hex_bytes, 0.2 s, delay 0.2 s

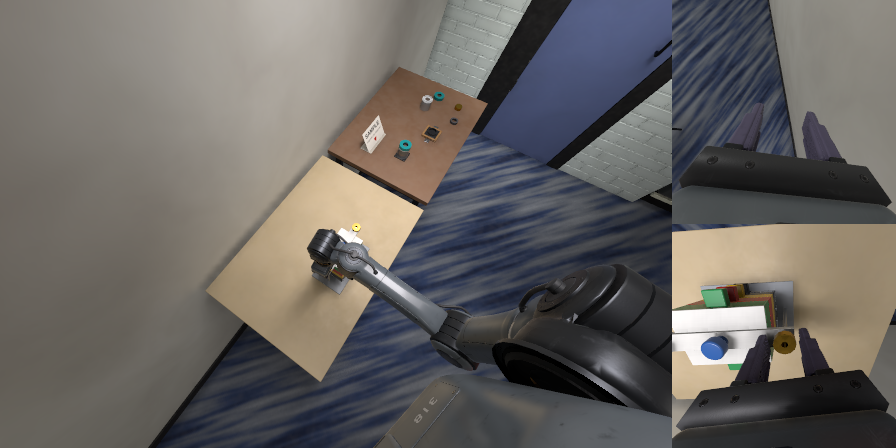R -27 833 228, 1 100 0, -44 1 -90, 41. L -674 601 -452, -51 76 -41, -62 0 78, 54. Base. Head -41 65. Camera 1020, 0 91 42, 100 0 0

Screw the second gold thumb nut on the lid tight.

80180180080E7F425C91B8008008008008008006CE800800800800800
